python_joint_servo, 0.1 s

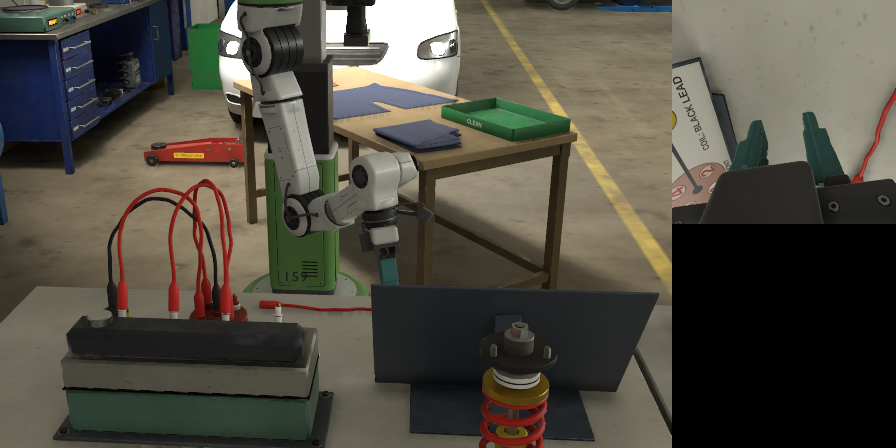R joints -51 10 4 117 -4 -112 124, 685 277 882, 22 16 -96, -95 -17 -25, 36. Torso joints 483. Base. Camera 2138 318 1578, -93 -9 -36, -9 100 -1
arm.servo_j([-0.898, 0.180, 0.072, 2.044, -0.070, -1.953, 2.168])
arm.gripper.move(0.036)
torso.move(0.483)
base.move(0.000, 0.000, 0.000)

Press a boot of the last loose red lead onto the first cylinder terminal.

arm.servo_j([-0.950, 0.125, 0.073, 2.069, 0.071, -1.850, 2.327])
